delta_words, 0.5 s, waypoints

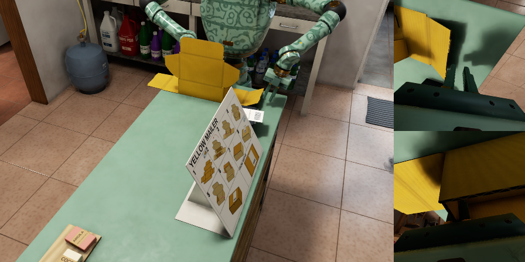R -62 927 1435, -14 90 -41, 94 0 -33, 3. L 329 904 1299, -31 94 -11, 90 26 -35, 18. Base. Camera 950, 1 65 76, 100 -1 0

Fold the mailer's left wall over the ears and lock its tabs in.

R left 1 down 3 near 1 tipaway 0 close 3 L left 25 down 16 away 12 tipaway 2 tipleft 6 close 3 B500500500
